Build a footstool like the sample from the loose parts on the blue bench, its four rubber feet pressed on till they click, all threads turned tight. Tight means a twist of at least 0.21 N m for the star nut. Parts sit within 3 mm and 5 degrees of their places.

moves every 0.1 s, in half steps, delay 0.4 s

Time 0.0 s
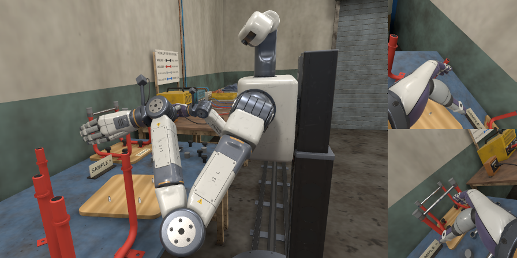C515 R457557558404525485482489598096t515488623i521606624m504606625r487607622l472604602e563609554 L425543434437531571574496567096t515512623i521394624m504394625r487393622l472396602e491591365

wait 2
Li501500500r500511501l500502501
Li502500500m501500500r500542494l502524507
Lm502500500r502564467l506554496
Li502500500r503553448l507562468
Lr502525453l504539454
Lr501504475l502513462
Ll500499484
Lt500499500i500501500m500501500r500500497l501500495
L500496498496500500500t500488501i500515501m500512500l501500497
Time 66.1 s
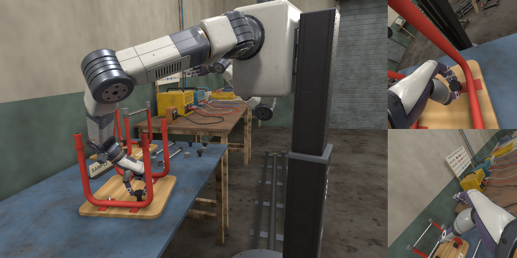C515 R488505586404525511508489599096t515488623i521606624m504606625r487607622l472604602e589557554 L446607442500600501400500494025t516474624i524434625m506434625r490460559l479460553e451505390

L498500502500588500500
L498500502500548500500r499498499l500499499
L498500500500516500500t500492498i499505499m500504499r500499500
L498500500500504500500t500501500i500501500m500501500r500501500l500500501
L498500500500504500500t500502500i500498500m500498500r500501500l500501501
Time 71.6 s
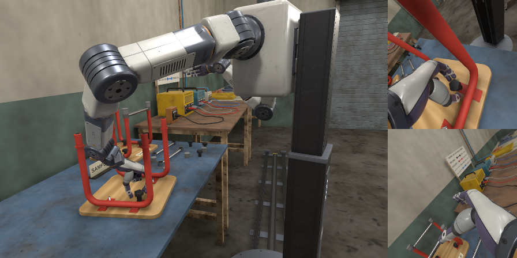C515 R488505586404525510508489599096t515488623i521606624m504606625r487607622l472604602e589557554 L445607442500600499431500428039t515481624i524426625m506426625r490460566l478461559e455503380

Lt500496500i500501500m500504500
Lt500501500i500499500m500504501
L502500500500508502500m501504501
L502502500500544502500t500498500i500502500m501500500
L500502500500584500500t501491498i499505499m500502498r500500499
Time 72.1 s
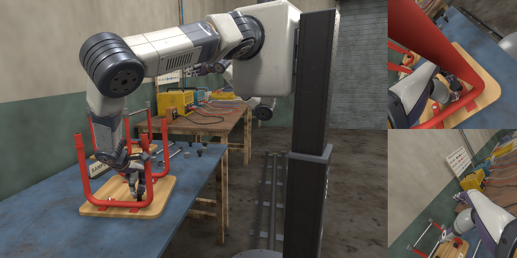C515 R488505586404525511508489599096t515488623i521606624m504606625r487607622l472604602e589557555 L445607442501600500475500403027t515475625i524433626m506433625r490460566l478461559e461499370

L500502500500606498500t501486497i499507498m500504497r500500497l501500497e464526563
L500500500498610498500t501486497i499507498m500506498
L500500500498610500500t501486497i499507498m500507498r500500497l501499497e461516579
L500500500498610500500t501485496i499508498r500500497l501499498
L500500498500612500500t501483496i499509498m500508497l501499498e467508579
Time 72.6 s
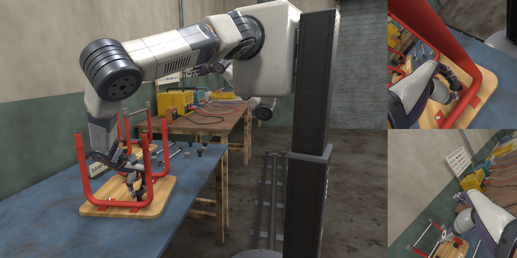C515 R488505586404525511508489599096t515488623i521606624m504606625r487607622l472604602e589557555 L445607442500600501441500420026t515475624i524433626m506434625r490460566l478461559e459502373

L500500498500610500500t501485496r500500497l500500498
L500500498498612500500t501487496i499507498m500507497l500500498
L498500500498610500500t501489497m500506498r499500497l500500498e482498565
L498500500498610500500l500499498
L498498500500604502500r500499498
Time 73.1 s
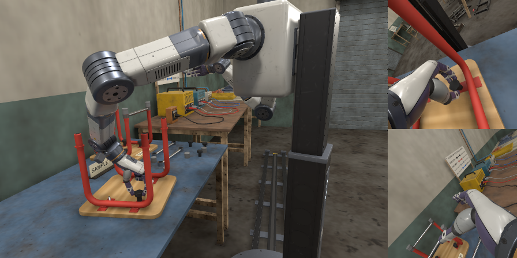C515 R488505587404525511508489599096t515488623i521606624m504606625r487607622l472604602e589557555 L445607442500600501401500514024t515473624i524433625m506434625r491460561l479460555e449506396

L498500500500570502500t502487497m500507497r500499498l500499499
L496500500500530500500t501489498i499506499m500506498r500499499
Lt500496499i500502499m500502499r500501500
L498500500500502500500t500501500i500499500m500499500r500501501l500501501e498494504
L498500500500502502500t501503500i500497500m500497500e498496504
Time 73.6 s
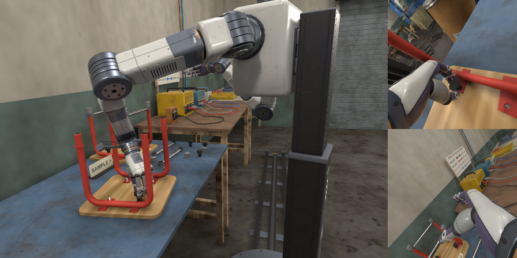C515 R488505586404525511508489599096t515488623i521606624m504606625r487607622l472604602e589557554 L446607442500600500444500583025t514474624i524433625m506434625r490459558l479459552e446505406

L498500502500496500500t501505500i500495500m500495500e498494504
L500500500500456500500t501506500i500494500m500493500r500500503l501501503
L500500500500414500500t501504500m500494500r500501504l501501504
L500502498500390500500m500497500l500501503
L502502498500386500500r500499504e515506445
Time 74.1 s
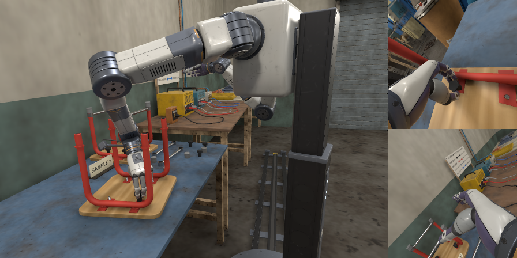C515 R488505586404525511508489599096t515488623i521606624m504606625r487607622l472604602e589557554 L445607442500600500452500588029t514476624i524431625m506431626r490460558l478460553e445504408

L502500500502386500500m500501500r500499504l500500502
L500498502502386500500
L500500500502386500500e527492424
L500500498500384500500l500500502
L502500498502386500500
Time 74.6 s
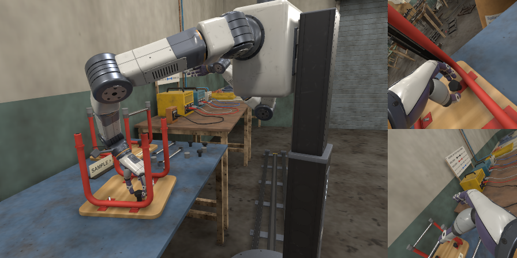C515 R488505586404525511508489599096t515488623i521606624m504606625r487607622l472604602e589557554 L445607442500600499404500528040t515480624i524426625m506425625r490460563l478461556e448506400

L502500500502384500500t500495500i500505500m500505500
L500498500502386500500e538474429
L500498500502392500500m500505500
L500498500502426500500t500496500i500505500m500505500
L502500500502466500500t500496500i500505500m500505500
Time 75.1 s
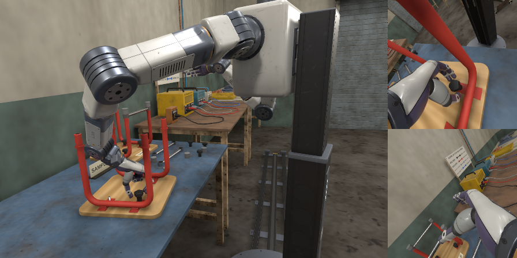C515 R488505586404525510508489599096t515488623i521606624m504606625r487607622l472604602e589557555 L445607442500600500424500435039t515481624i524426625m506426625r490460566l478461559e455504381

L500500502500488500500t500501500m500506500
L500500500500500500500t501497499i499501499m500502499
L500500500500540500500t501490498i499503499m500504498r500500499l501500499
L500502498500584500500t502482496i499506498m500506497r500500497l501500497e474520542
L500500500500608500500t501482496i499508498m500508497
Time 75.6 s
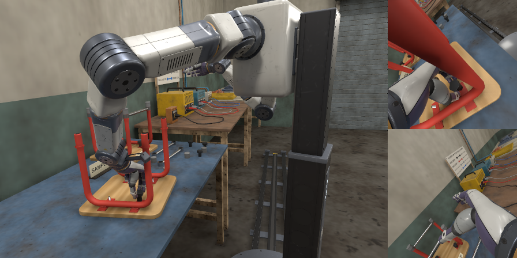C515 R488505586404525511508489599096t515488623i521606624m504606625r487607622l472604602e589557554 L445607442500600500477500403027t515476625i524433626m506433626r490460566l478461559e461500369

L500500502500612500500i499509498r500500497
L502500500500614500500m500509497r500500497l501499498e461518577
L500500500500614500500l501499498
L500500500498614500500t500483495r500500497l500499498
L500500500498612500500e471506578
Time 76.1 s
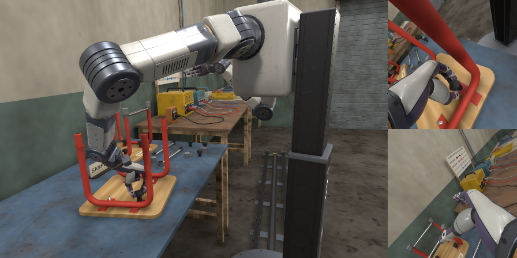C515 R488505586404525511508489599096t515488623i521606624m504606625r487607622l472604602e589557554 L445607442500600500429500430025t516474624i524433625m506434625r490460563l479461557e457503376

L500500500498612500500r500500497l500500498
L498500500498614500500
L498500500498614500500r499499498l500499498e485494557
L498500500500606500500
L498500500500570500500
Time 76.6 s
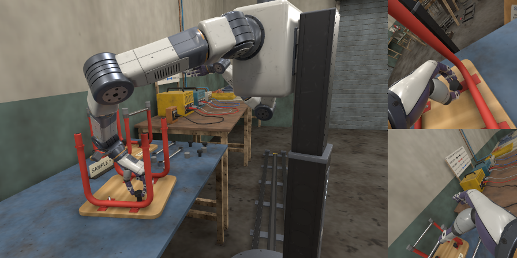C515 R488505586404525511508489599096t515488623i521606624m504606625r487607622l472604602e589557554 L446607442500600501402500522025t515474624i524434625m506434626r491460559l479460554e449506395

L498500500500530502500t501488497i499506498m500507497r500499499
L498500500500508502500t500496499i500502499m500502499r501500500
Lt500501500i500499500m500499500
L498500500500502500500t500503500i500497500m500497500r500501501
L498500500500496500500t500505500i500495500m500495500
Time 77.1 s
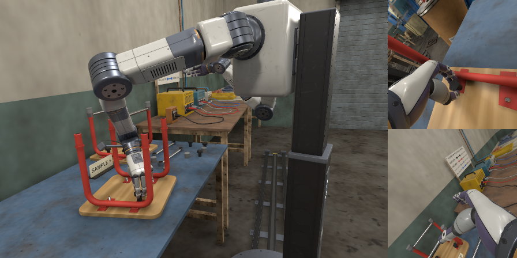C515 R488505586404525511508489599096t515488623i521606624m504606625r487607622l472604602e589557554 L446607442501600500449500586025t515474624i524434625m506434626r490459557l478459552e446505407

L500500500500458500500t501507500i500493500m500493499r499501504l500502503e501500492
L502502500500414500500t501504500i500495500l501503503
L500500500500390500500m500498500r500500506l500501505
L502500498500386500500r500499504l500500504
L500500498500386500500r500499503e520500435
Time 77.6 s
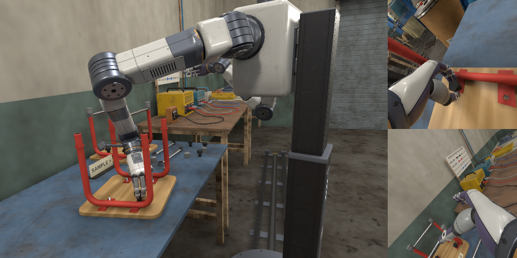C515 R488505586404525511508489599096t515488623i521606624m504606625r487607622l472604602e589557554 L445607442500600500449500586033t514478624i524430625m506429626r490460558l479459552e446505407

L500500500502386500500r500500502
L500500502502386500500r500500502l500500502e527490424
L502500500502386500500
L500500498502384500500
L500498498502384500500t500495500i500505500m500506500l501500500e539476421
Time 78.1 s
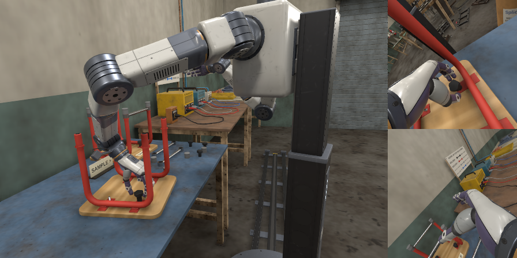C515 R488504586404525511508489599096t515488623i521606624m504606625r487607622l472604602e589557555 L445607442500600499400500509040t515481624i524426625m506426626r490459564l478461558e449507397

L500498500502384500500
L500498500502392500500m500506500
L502500500502430500500t500496500i500504500m500506499
L502498500502470500500i500504500m500506500
Lt499500500i500504500m500501500
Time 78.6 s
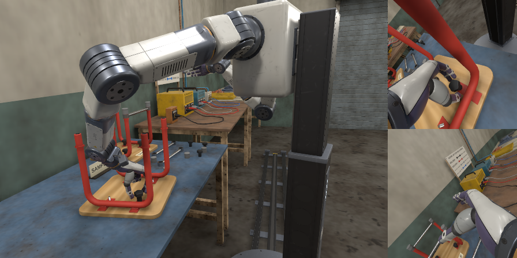C515 R488504586404525511508489599096t515488623i521606624m504606625r487607622l472604602e589557555 L445607442500600500438500421035t515479624i524428625m506429626r490460566l479461559e457503377

L500500500t500501500i500505500
Lt501496500i499501500m500503499
L500500500500524500500t501488498i499503499m500506498r500500498l500500499
L500502500500564500500t501485497i499504499m500507498r500500497l500500497e477512534
L500502500500596500500t501487497i499506498
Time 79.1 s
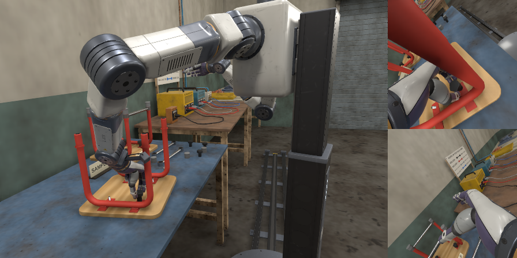C515 R488505586404525511508489599096t515488623i521606624m504606625r487607622l472604602e589557554 L445607442500600500475500403028t515477624i524434625m506434626r490460566l479461559e462500369

L500500500500610500500t501486496i499507498m500508497r500500497
L500500500498612500500t500485496i499508498m499509497r500500497l501499498
L500500500498612500500t500484496i499509498m499510497l501499498e463516581
L500500500498612500500t500483496r500500497l501499498
L498500500500612500500t500483495l500500498
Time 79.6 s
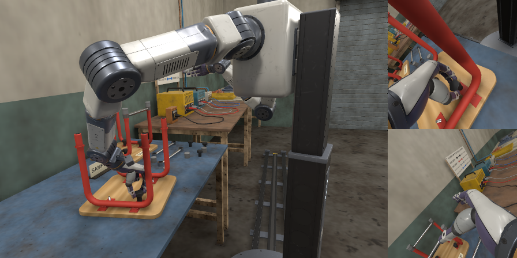C515 R488505586404525511508489599096t515488623i521606624m504606625r487607622l472604602e589557555 L445607442500600501434501425025t516474624i524433625m506435626r490460563l479461557e458502375

L498500500500610500500r500499497l500500498e474502574
L498500500498610502500
L498500500498610502500r500499498l500499498
L498500500500610502500
L498500500500588500500e489490537
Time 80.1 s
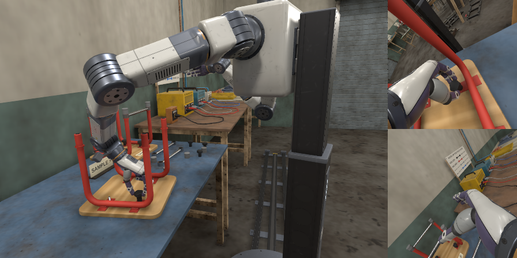C515 R488505586404525511508489599096t515488623i521606624m504606625r487607622l472604602e589557554 L446607442501600501403500523024t515474624i524434626m506436626r490460559l479460553e449507397

L498500500500548500500m500510496r499499499l500499499
L496500502500518502500t500491498i499505499m500505498r500499500
L498500502500506502500t500499500i500499500m500500501r500500501l500500501
L498500502t500502500i500498500m500498500r500501501l500501501
L498502502500502500500t501504500i500496500m500496500
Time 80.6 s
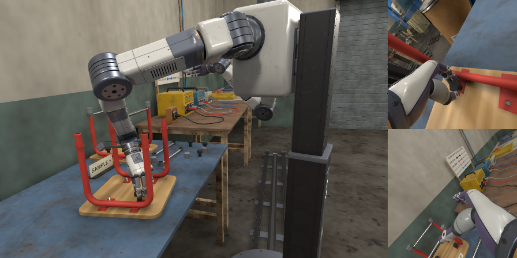C515 R488505586404525511508489599096t515488623i521606624m504606625r487607622l472604602e589557554 L446607442501600500447500585024t515474624i524434626m505435626r490459557l479459552e446506407

L498502500502478500500t501507500i500493500m500491499r500501502l500500501
L500502500502436500500m501491499r500500504l500500502
L502500498500400500500t500503500i500497500m501494499r500501503l501503503
L502500498500388500500m501499499r500500502l501502504e514506451
L500500498500386500500t500499500m500502500r500500502
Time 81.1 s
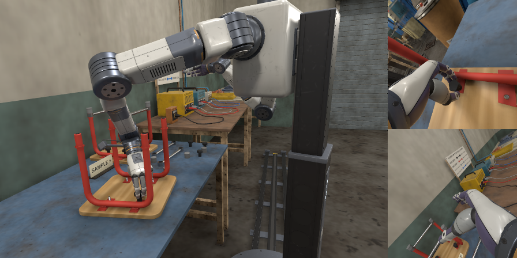C515 R488504586404525511508489599096t515488623i521606624m504606625r487607622l472604602e589557555 L445607442500600499451501587031t514477624i524430626m505431626r490459558l478459552e445505408

L500500500500386500500r500500502
L500502500500386500500r500500502l500500502e527494424
L500500500502384500500r500500502
L500500500502384502500r500500502l500500502e533482419
L502498500502384502500r500500502
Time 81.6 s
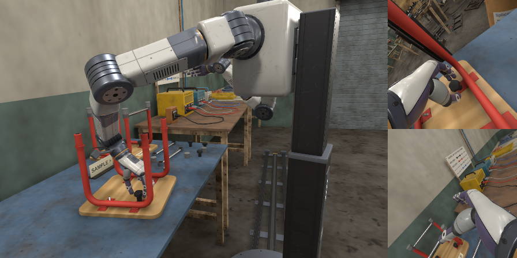C515 R488505586404525511508489599096t515488623i521606624m504606625r487607622l472604602e589557554 L445607442500600500402500519040t515481624i524426626m506425625r490460562l479461556e448507398

L502498500502386500500t500495500i500506500m500505500r500500502
L502500500502386500500e538476433
L500500500502408500500t500495500i500506500m500506500
L500498500502448500500t500496500i500507500m500506500
L502498500502478500500t500499500i500507500m500506500
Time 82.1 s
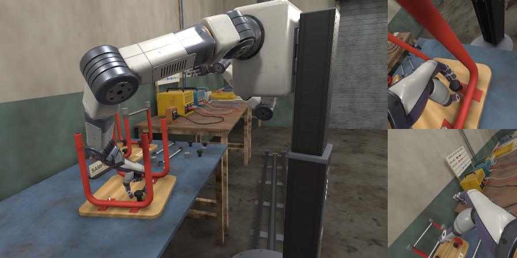C515 R488505586404525510508489599096t515488623i521606624m504606625r487607622l472604602e589557554 L445607442500600499431499428039t515480624i524426626m506426626r490460565l478461559e456504379

L502500500500492500500t500501500i500502499m500506500
L502502500500520500500t500499500i500503499m500501500
L500502498500564500500t501491498i499506498m500503498r500500499
L500502498500598500500t502485497i499510498m500505497r500500497l501500498e470518550
L500500500500612500500t501486497m500506497
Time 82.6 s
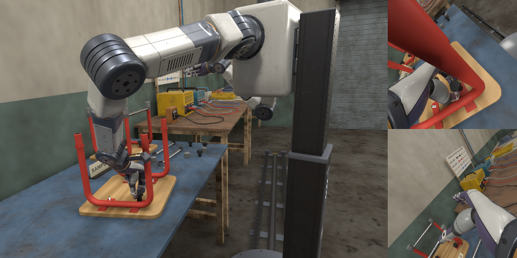C515 R488505586404525511508489599096t515488623i521606624m504606625r487607622l472604602e589557554 L445607442500600500479500402027t514476625i524434627m506435626r490460566l478461559e462500369

L498500500500614500500r500500497l501499497
L500500500500614500500t501487497m500507498r500500497e463518579
L498500500498612500500t501485496i498510497m500508497l500500498
L498500500498614500500t501483496i498511497r500500497l500500498
L498500500498614500500t501483495m500509496r500500497l500500498e473504576
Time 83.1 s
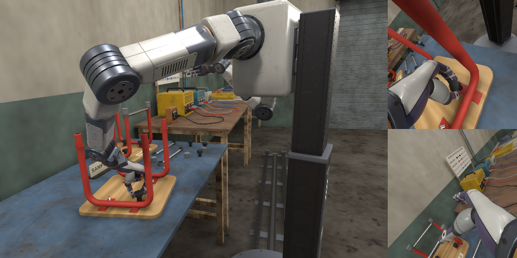C515 R488505586404525511508489599096t515488623i521606624m504606625r487607622l472604602e589557554 L445607442500600501422500437024t515474624i525435626m506435625r490460563l479461557e457504378

L498498500500614502500l500499498
L498498500500614502500r500499497l500499498
L498498500500614502500e486492551
L496498502498590500500
L496498502500550500500r499499499l500499499
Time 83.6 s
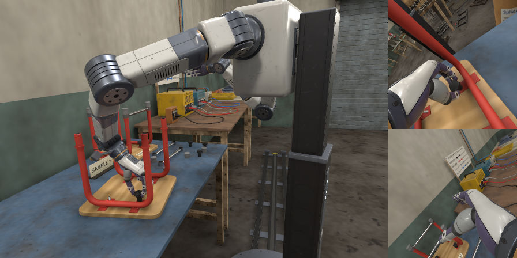C515 R488505586404525511508489599096t515488623i521606624m504606625r487607622l472604602e589557554 L446607442501600500405501531024t515474624i525435626m506435625r490460559l479460554e449507397

L496500502500516502500t501491498i499506498m500505498r500499500
L498500502500504502500t501500500i500501500m500501500r500500501l500500501
L498498502500504502500t500502500i500498500m500498500r500501501l500501501
L498500502502504500500t501504500i500496500m500496500r500501500
L498500502502478500500t501507500i500490499m500491499r500501502l500500501
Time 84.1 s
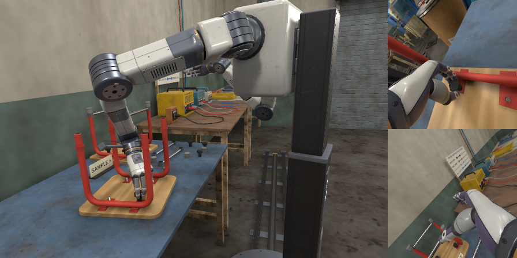C515 R488505586404525511508489599096t515488623i521606624m504606625r487607622l472604602e589557554 L446607442501600500449501586024t514474624i525435626m506435625r490458557l478459552e446506407

L500502502502434500500t501506500i499491499m500492499r500501504l501501504
L500502500500400500500t500502500i499495499l500501503e509506465
L500502498500388500500i499500500m500499500l500500503
L500500500500386500500t500499500r500500502l500500503
L502500498500384500500r500500502l500500502e522498430
